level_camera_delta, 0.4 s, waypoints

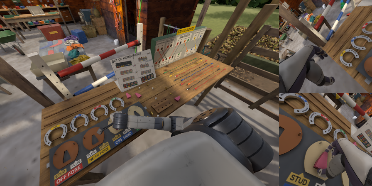R -158 623 270, 1 100 -5, -54 5 84, 37, tips 15 10 124, 15 80 125, 7 45 62, -10 43 56, -22 41 51. L -599 377 99, 0 100 0, 23 0 -97, 67, tips 15 -6 124, 24 -87 126, 6 -88 125, -10 -41 66, -22 -39 60. Base. Camera 1524, 0 75 67, 100 0 0

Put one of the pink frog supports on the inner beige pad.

R500502499501500501484t501514499i502487498m500499501r500500500l500501500 L500500500500499500500t500501500i500500500m500500500r500500500l501500499 B500500500
